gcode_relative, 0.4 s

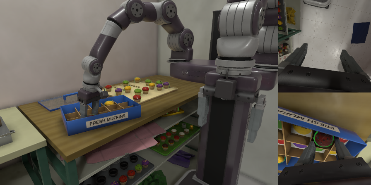R 504 -364 57, 5 -20 -98, 97 24 0, 55. L 466 175 172, 0 0 -100, 0 100 0, 94. Base. Camera 849 275 358, -69 -66 -28, -69 72 -2

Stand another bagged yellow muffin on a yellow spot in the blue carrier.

T1 G91 G1 X-17.2 Y-5.8 Z47.3 A0.0 B0.0 C0.0 S55.5
